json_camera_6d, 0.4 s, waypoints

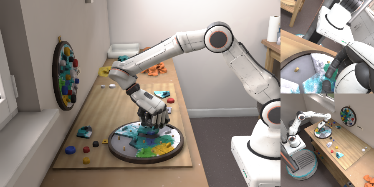R 62 156 1264, 5 93 37, 93 9 -35, 0, tips 24 51 154, 26 78 156, 10 62 97, -13 57 86, -29 54 78. Base. Camera 679, -4 -93 -37
{"arm": {"position": [0.062, 0.156, 1.264], "rotation": [0.355, -0.361, 0.862, 0.934, 0.091, -0.346], "gripper": 0.000, "thumb": [0.024, 0.051, 0.154], "index": [0.026, 0.078, 0.156], "middle": [0.010, 0.062, 0.097], "ring": [-0.013, 0.057, 0.086], "little": [-0.029, 0.054, 0.078]}, "base": [0.000, 0.000, 0.000]}

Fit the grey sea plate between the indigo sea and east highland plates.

{"arm": {"position": [0.062, 0.158, 1.265], "rotation": [0.355, -0.352, 0.866, 0.934, 0.087, -0.347], "gripper": 0.000, "thumb": [0.026, 0.063, 0.148], "index": [0.028, 0.065, 0.149], "middle": [0.009, 0.062, 0.097], "ring": [-0.014, 0.057, 0.086], "little": [-0.028, 0.054, 0.077]}, "base": [0.000, 0.000, 0.000]}
